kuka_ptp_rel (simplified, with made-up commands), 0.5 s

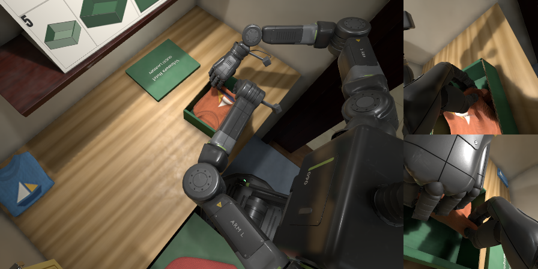R joints 44 75 -57 97 115 -53 -75, 421 -342 86, 16 6 -99, 24 97 9, 1, tips 16 43 122, 21 59 126, 3 59 125, -13 53 122, -27 54 109. L joints 69 -21 -91 73 56 -56 8, 310 -317 87, 13 4 -99, -6 100 3, 1, tips 17 -42 123, 23 -58 126, 5 -58 125, -13 -53 123, -28 -54 110. Torso joints 323. Base. Camera 296 172 857, 11 -34 -93, -89 -45 6

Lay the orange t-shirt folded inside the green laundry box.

R: PTP_REL {A1 -0.71, A2 0.36, A3 -0.05, A4 0.11, A5 0.40, A6 0.54, A7 -0.73}
R: GRIP(0.0)
L: PTP_REL {A1 -0.45, A2 -0.43, A3 -0.36, A4 -0.39, A5 -0.61, A6 0.17, A7 0.54}
L: GRIP(0.0)
